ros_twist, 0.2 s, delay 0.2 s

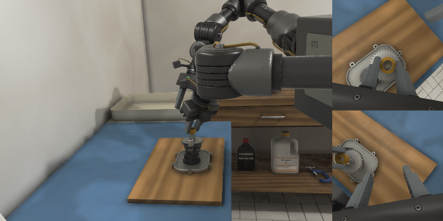R 442 -388 169, 41 29 -86, 57 -82 0, 54. L 434 -263 131, 23 -49 -84, -91 -41 0, 26. Camera 572 786 511, -5 -96 -28, -99 8 -8

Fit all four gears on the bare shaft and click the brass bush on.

right_twist: {linear: {x: 0.000, y: 0.000, z: 0.000}, angular: {x: 0.00, y: 0.00, z: 0.00}}
right_gripper: {position: 0.054}
left_twist: {linear: {x: -0.001, y: -0.002, z: -0.009}, angular: {x: 0.00, y: 0.00, z: 0.00}}
left_gripper: {position: 0.001}
